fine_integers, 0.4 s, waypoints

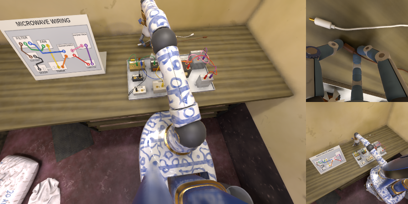R 707 78 867, 8 -4 -100, 6 -100 4, 22, tips 0 -39 147, 8 4 147, -7 4 147. Base. Head -7 66. Camera -1 144 1455, 41 -5 -91, -12 -99 0
70680,7769,86722,30977,995,1229,2151,0,-3876,14713,791,433,14709,-724,442,14723,0,0,0,-1205,11494

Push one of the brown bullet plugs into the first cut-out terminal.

70670,7667,86419,30890,1010,1175,2082,0,-3978,14489,773,424,14673,-662,427,14704,-10,3,1,-1205,11488
